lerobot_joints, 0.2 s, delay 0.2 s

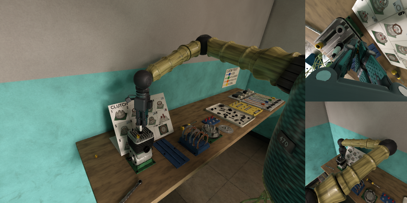R joints 105 56 61 118 90 72 -115, 646 -262 230, 1 0 -100, -10 -100 0, 8. Torso joints 811. Base. Camera 453 347 642, 21 -89 -41, -97 -24 4
{"j1.pos": 105.5, "j2.pos": 56.1, "j3.pos": 61.5, "j4.pos": 117.6, "j5.pos": 90.2, "j6.pos": 72.2, "j7.pos": -115.2, "grip.pos": 7, "t1.pos": 811.5, "forward.pos": 0.0, "left.pos": 0.0, "turn_left.pos": 0.0}

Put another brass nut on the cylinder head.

{"j1.pos": 105.0, "j2.pos": 55.9, "j3.pos": 61.5, "j4.pos": 117.4, "j5.pos": 89.8, "j6.pos": 72.0, "j7.pos": -67.2, "grip.pos": 0, "t1.pos": 811.9, "forward.pos": 0.0, "left.pos": 0.0, "turn_left.pos": 0.0}
